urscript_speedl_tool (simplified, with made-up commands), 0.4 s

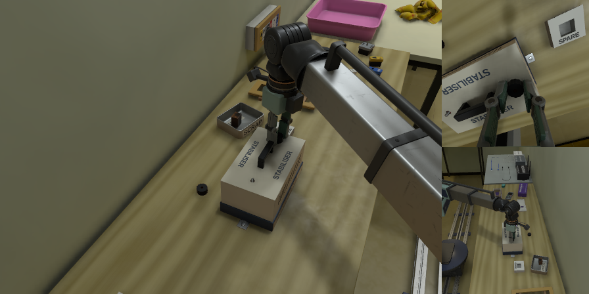R 120 519 621, 0 100 0, 77 0 63, 26. Camera 639, -2 67 75, 100 3 0

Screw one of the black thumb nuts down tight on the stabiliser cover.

speedl(in_tool([0.000, 0.000, 0.000, 0.00, 0.00, -0.33]), a=5)
rq_move(157)
